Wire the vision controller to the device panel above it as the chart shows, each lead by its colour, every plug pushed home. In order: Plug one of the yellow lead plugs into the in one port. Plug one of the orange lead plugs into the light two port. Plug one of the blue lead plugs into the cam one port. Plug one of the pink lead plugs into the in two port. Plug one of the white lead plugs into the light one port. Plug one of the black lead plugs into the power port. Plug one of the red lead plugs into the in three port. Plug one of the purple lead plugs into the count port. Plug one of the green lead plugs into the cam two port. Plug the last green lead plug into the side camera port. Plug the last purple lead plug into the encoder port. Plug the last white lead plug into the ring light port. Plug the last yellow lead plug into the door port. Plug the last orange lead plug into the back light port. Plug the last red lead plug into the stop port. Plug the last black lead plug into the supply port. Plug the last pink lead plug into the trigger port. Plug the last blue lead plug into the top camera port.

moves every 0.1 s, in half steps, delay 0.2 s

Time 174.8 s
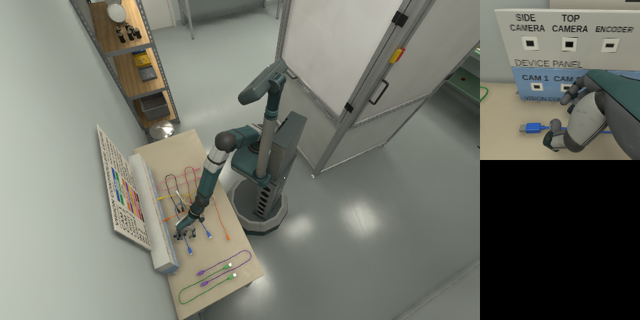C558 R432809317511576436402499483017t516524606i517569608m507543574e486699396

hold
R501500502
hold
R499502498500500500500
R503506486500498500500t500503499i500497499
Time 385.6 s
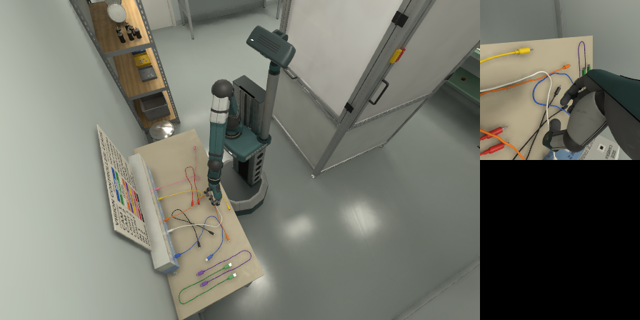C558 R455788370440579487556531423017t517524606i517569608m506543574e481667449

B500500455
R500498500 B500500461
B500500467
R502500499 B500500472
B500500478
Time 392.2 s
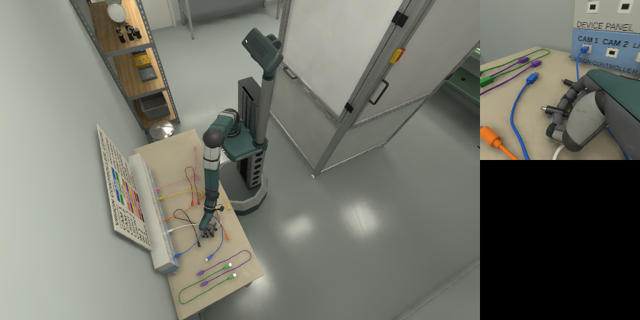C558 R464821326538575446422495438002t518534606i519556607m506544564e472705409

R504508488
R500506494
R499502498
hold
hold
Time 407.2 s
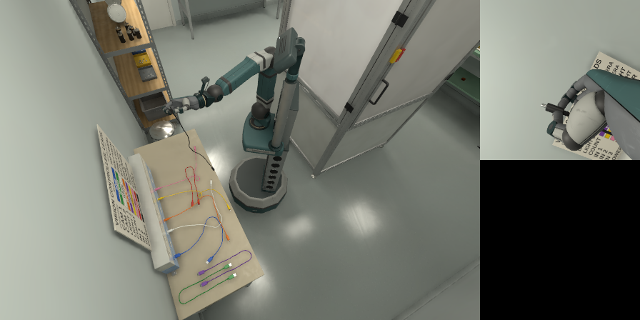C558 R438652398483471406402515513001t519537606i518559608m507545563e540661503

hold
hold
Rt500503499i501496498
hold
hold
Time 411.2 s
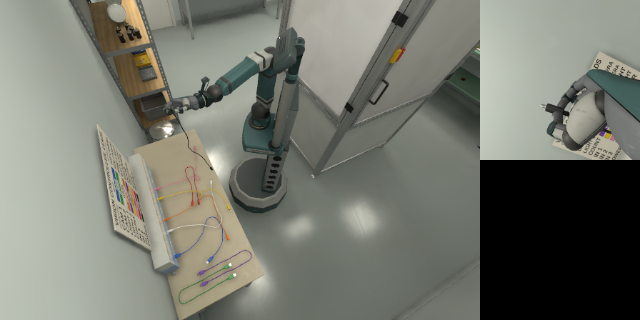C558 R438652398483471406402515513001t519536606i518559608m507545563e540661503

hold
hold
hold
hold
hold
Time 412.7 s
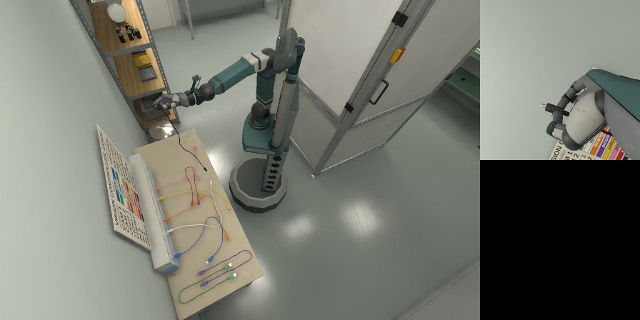C558 R421652407472472408404515525001t519536606i518559608m507545563e535661498

R434502546498514501500
R435502547499514498500i501496498
R438502550499514498500t500504498
R440504554500514500500
R441504556500514500500
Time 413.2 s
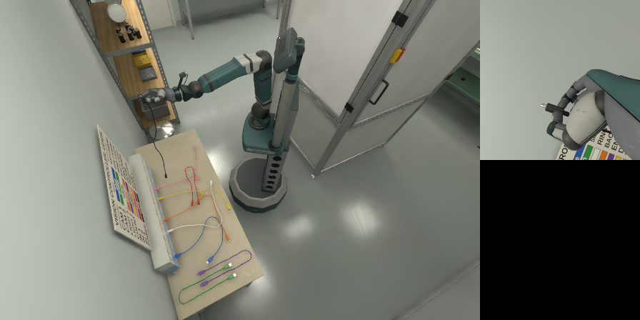C558 R403653418460472413408516537001t519536606i518559608m507545563e528661494

R441504556500514500500
R442502555498514501500
R443502557498514501500
R444504559500514500500
R445502563500514500500
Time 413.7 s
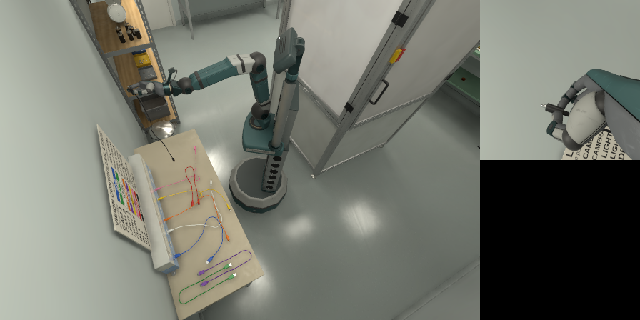C558 R388654432450471418413516547001t519536606i518559608m507545563e520662492

R448504564500514500500
R452504564500514500500
R455502565500514500500
R456502567500514500500
R456502569498512501500
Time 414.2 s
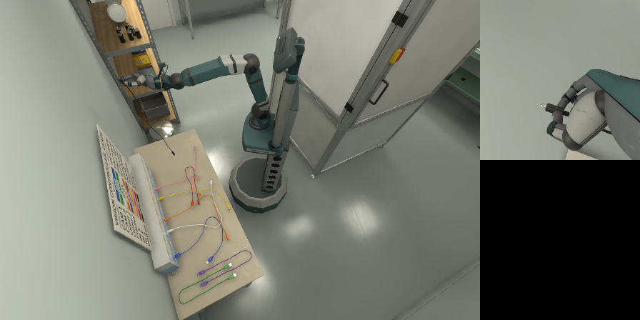C558 R374655448441472425420515558001t519536606i518559608m507545563e513664492

R456504569497512499500
R458504568500512500500
R461506565500512500500
R465512559500510500500
R471520550500508500500
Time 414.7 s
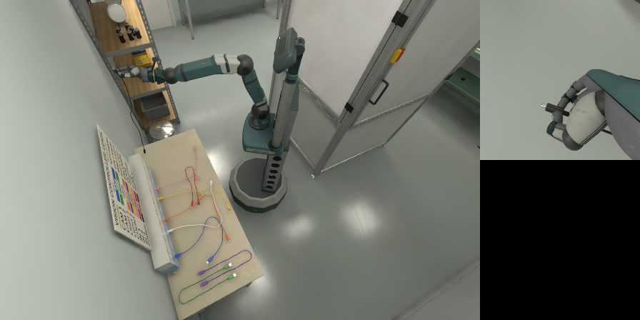C558 R362656465433471432426516566001t519536606i518559608m507545563e505666494

R478528541500508500500
R484536530
R491542521500504500500
R496546510
R498546505
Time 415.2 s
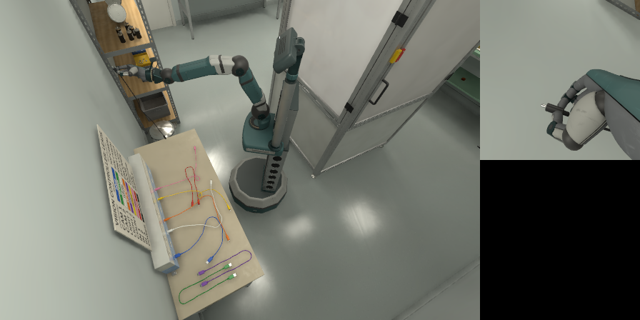C558 R356664474429472436430516570001t519536606i518559608m507545563e501668495

R499538503
R500528500
R502520499
R500514500
R500508500
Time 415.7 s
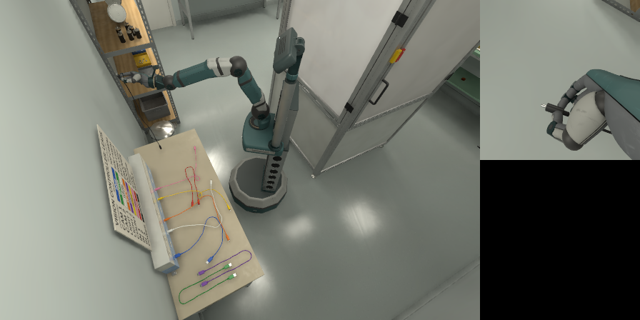C558 R356674475429472436431516570001t519536606i518559608m507545563e499668495

hold
R500502500
hold
R500502500
R500502500
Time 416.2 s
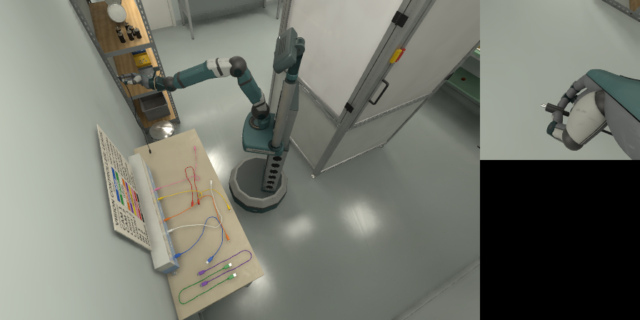C558 R356675475429472436431516570001t519536606i518559608m507545563e499669495

R500502500
R500502500
R500502500
R500502500
R500502500
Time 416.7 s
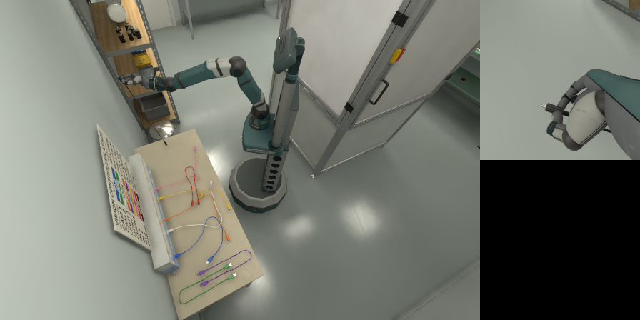C558 R356676475429472436431516570001t519536606i518559608m507545563e498669495

R500502500
R500502500
R500502500
R504504499
R507508497
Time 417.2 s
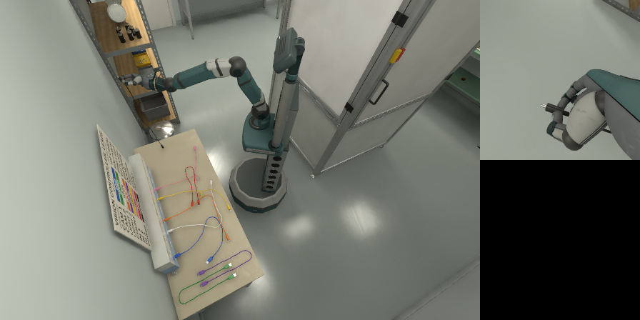C558 R356676475429472436431516570001t519536606i518559608m507545563e498669495

R517516493499498498500
R528524489
R538532483500496496500
R547542477500496496500
R558550473500494496500
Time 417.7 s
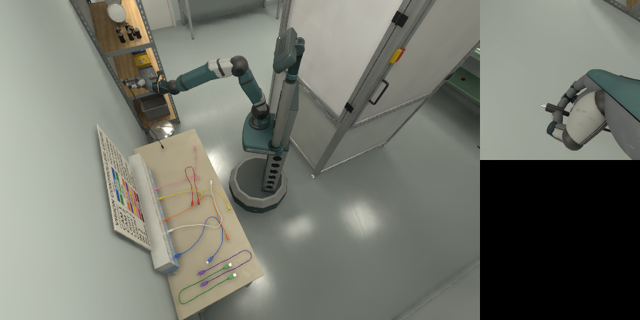C558 R362682473429473435430517569001t519536606i518559608m507545563e502667495

R567558467500492494500t501506497i501495498
R570560466500492494500t501507496i501494497
R570562466501492493500t501508496i501493497
R571564463501492493500t501509495i501492496
R571562463501490491500i502491496
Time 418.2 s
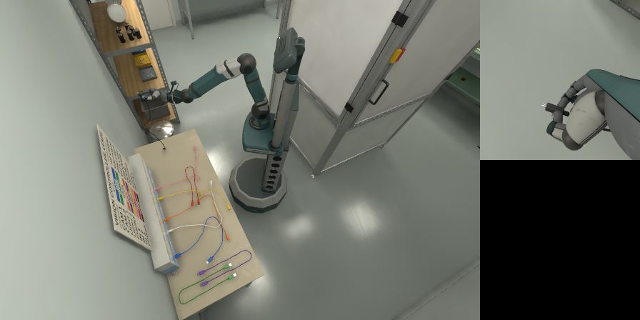C558 R379697465432477431427521565000t519537606i518559608m507545563e512664494

R568558464502490488500
R564556466505490485500t500510495
R562554467505490481500
R559550470506490476500
R557544471508492471500
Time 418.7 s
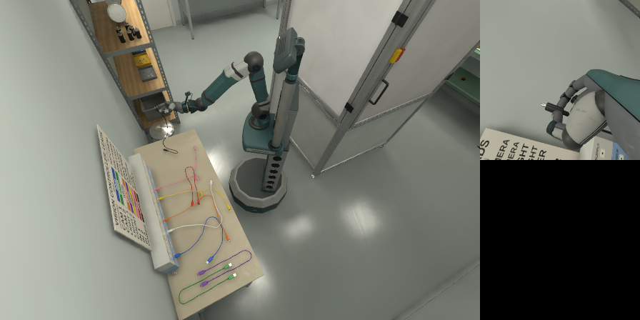C558 R397713457435486425425528560000t519537606i520559608m507545563e521662495

R554542472509492468500
R552542473510492466500
R546538475509492468500
R530524484507494480500
hold
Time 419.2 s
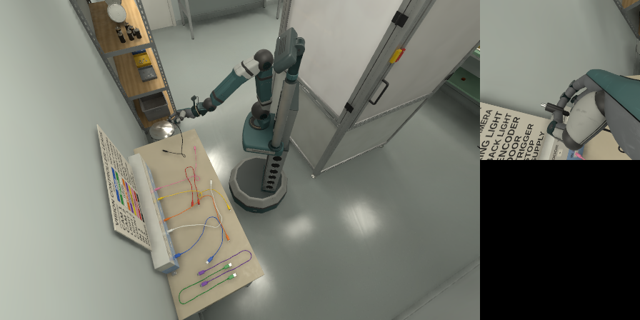C558 R411726450440509420431545557000t519537606i520559608m507545563e533661497

Rt501508495i500492496
Rt501505497i500495498
Rt501504497i500496498
hold
Rt500504498
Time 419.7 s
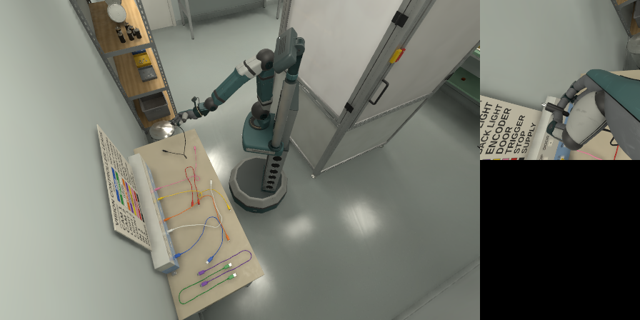C558 R413727449442513420432546557000t519536606i519559608m507545563e534661498

hold
R515512494503498490500
R535528484506494478500
R547538477510492470500
R549540476513490467500t500506497i500495498
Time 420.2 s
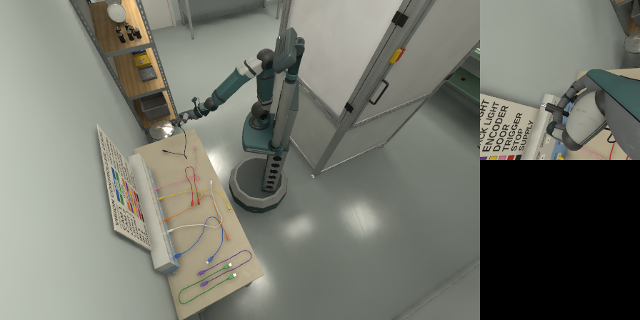C558 R416730448444519419434550557001t519536606i519559608m507545563e536661498

R548542474513490467500t501507496i501494497
R546542475513490469500t501508496i501493497
R535544475511492474500t501509496i502492496
R523548478509494479500t501510495
R504554479507496484500t500508496i501493496
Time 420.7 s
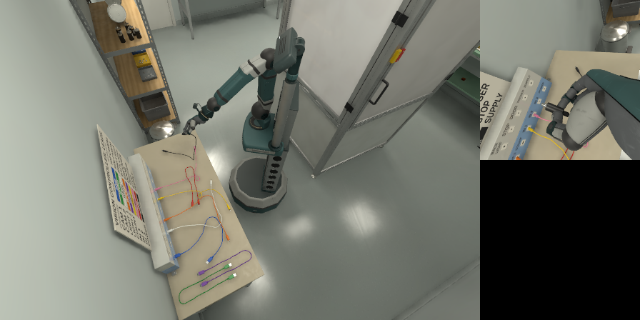C558 R429743442459541419445560558000t519537606i518559608m507545563e537661499

R486558482503498492500t500504498i500496498
R468564485498500501500
R452568489497504508500
R439570492494506511500t500505497i501495498
R431572495494506511500t500506496i501494497
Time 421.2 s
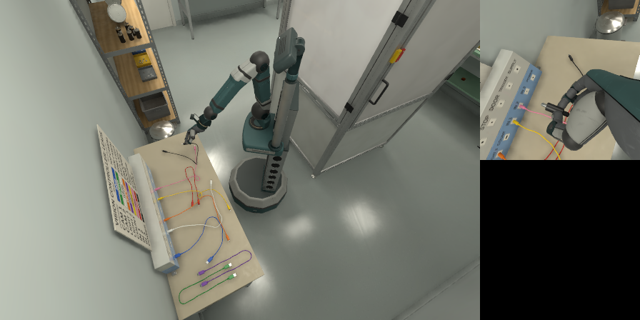C558 R424759437462544419447562558000t519536606i518559608m507545563e521662492

R429572496495506509500t500508496i501493496
R427570495497506503500i502492496
R425568495500506496500t501509495i502491496
R426570497504506488500
R426568497507506480500t501510495
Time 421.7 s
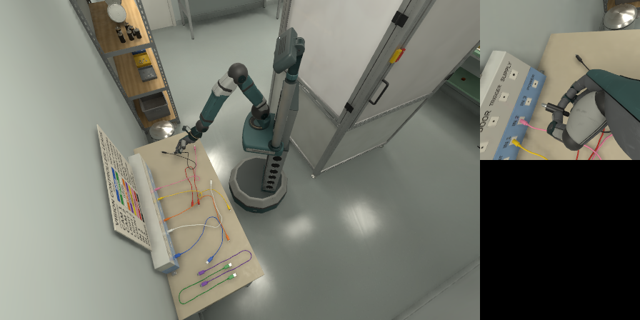C558 R405778434457541420448562559000t519537606i519559608m507545563e495672481

R423568496509506475500
R425564495510506472500
R431560495509506473500
R436554495508504477500
R441550493506502483500
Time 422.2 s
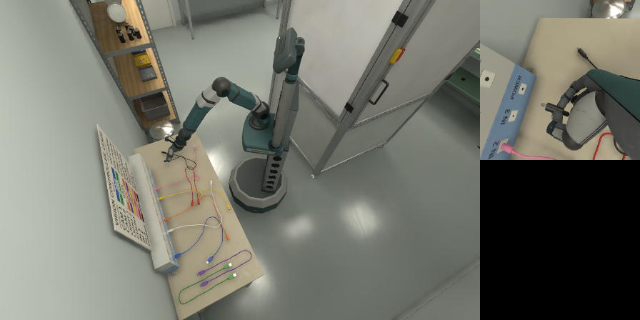C558 R386797432464556425466567566000t519537606i519559608m507545563e476688475

R449544490504502488500
R457536489501502493500
R467526492501500497500
R475520493
R482516492t501508496i501493496
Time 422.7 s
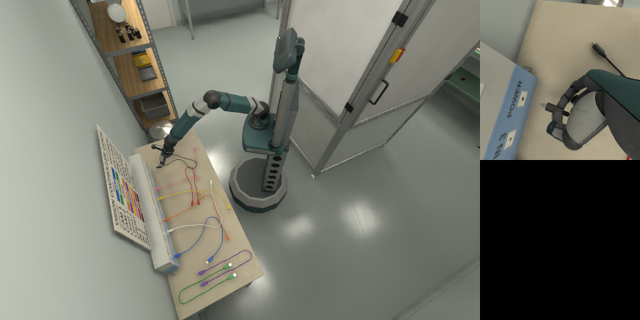C558 R373808429469562428474567570000t519537606i519559608m507545563e466703472

R484512493t500504498i500496498
R490506497
hold
R500500500
R500500500
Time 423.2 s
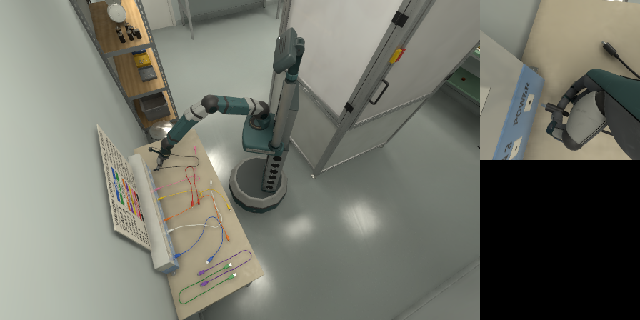C558 R370811428469562428474567569000t519536606i518559608m507545563e463708471

hold
hold
R493500499504492499500t500507496i501493496
R483500494509482496500t501509495i502492496
R480500493509482496500
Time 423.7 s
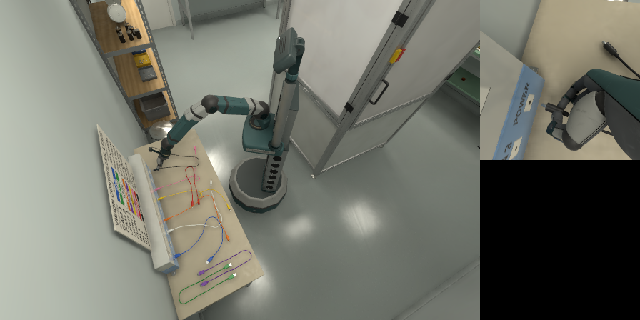C558 R369811428471563428473566570000t519536606i518559608m507545563e463708471

hold
hold
hold
R495500498501500497500
R489500494503498492500
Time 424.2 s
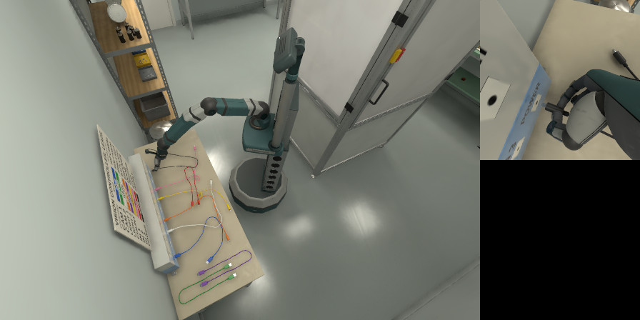C558 R367811427477567429468564570000t520537606i519559608m507545563e462712470

R489500494
R489498494
hold
R495500498t501511494i501489494
Rt501513493i501488493
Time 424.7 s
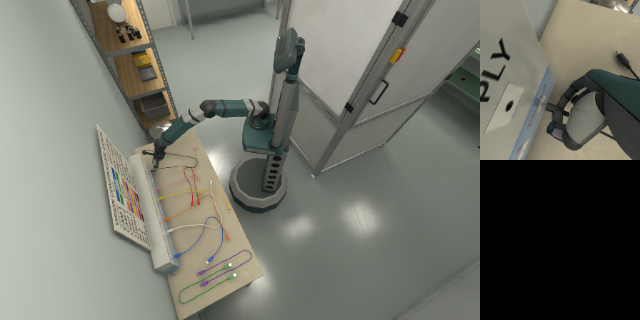C558 R365811426480569430470563571000t519537606i520559608m507545563e460716470

Rt502515491i502486492
Rt503517490i504485491
Rt503519488i504482489
R495500498
R488500498
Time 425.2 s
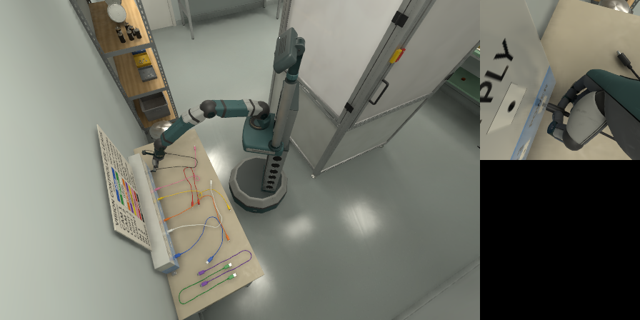C558 R365811425480569430470563571000t518537606i518559608m507545563e460716470

R486500497
R484500493
hold
hold
R490500496
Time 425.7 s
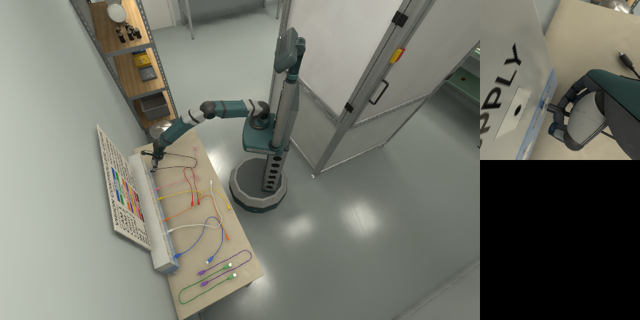C558 R364811425480569430470563571000t517537606i518558608m507545563e459718469

hold
hold
R487500494
hold
R487500494
R490500496
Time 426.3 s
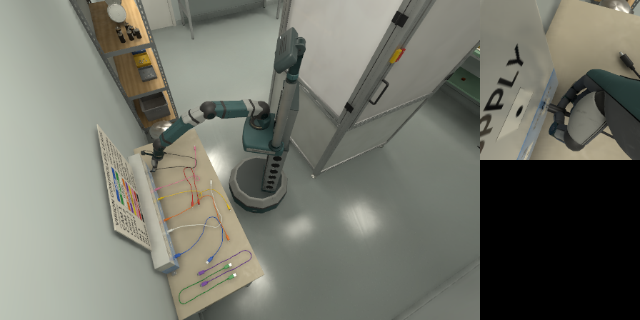C558 R363811425480569430470563571000t516537606i518558608m507545563e459718469

hold
hold
hold
hold
R498500501
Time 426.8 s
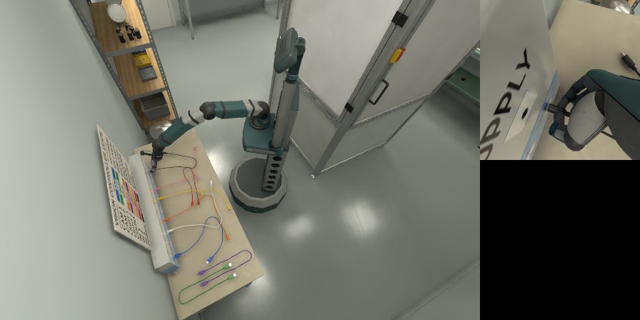C558 R363811425480569430470563571000t516537606i518558608m507545563e459719469

R503500501
R503500501
hold
R501500502t503519487i504482488
hold
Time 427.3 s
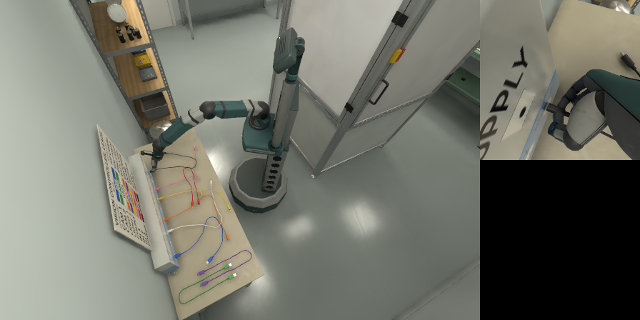C558 R363811425480569430469563571000t517537606i518558608m507545563e459718469

Rt502515491i503486492
Rt501505497i501495497
Rt500499500i500501500
R501496504t500497501i500503500
R505490507t500495501i499505500
R510480515t499489499i498511499m500499505
R513472521500502500500i499509500m500499506
R510472520t500494500m500500506
R508480514500502500500i500501500m499500506
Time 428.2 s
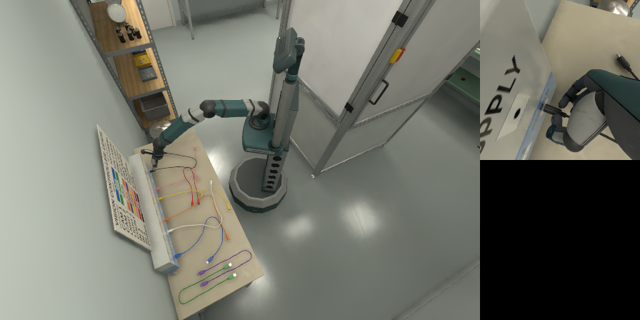C558 R364808427480569430470563571013t517528606i517567607m507544566e461713471

R504490509m499500505
hold
Rm500500502
hold
R504498499
